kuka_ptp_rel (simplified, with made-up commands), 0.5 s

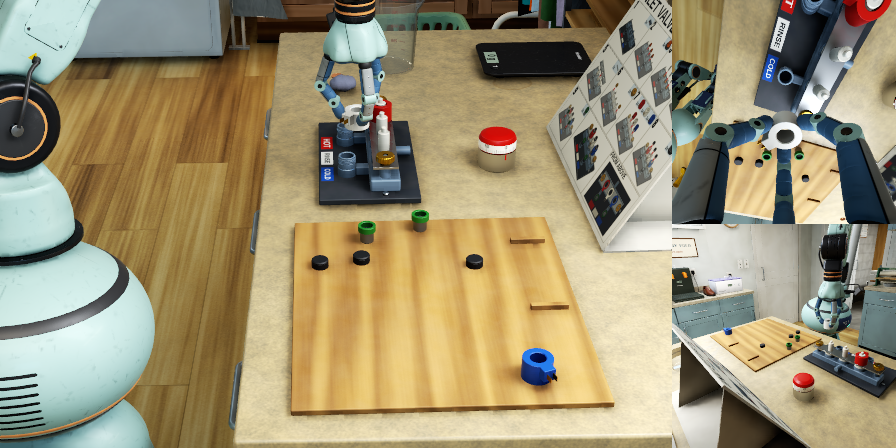R joints 59 28 94 8 54 36, 261 -450 1005, 0 0 -100, -17 -99 0, 32, tips 0 -23 146, 22 13 146, -21 12 146. Torso joints 287. Base. Camera -1283 -414 1697, 87 0 -50, -1 -100 -2

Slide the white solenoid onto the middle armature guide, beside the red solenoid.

PTP_REL {A1 -3.19, A2 5.30, A3 -13.98, A4 -0.70, A5 8.05, A6 39.02}
GRIP(17.2)
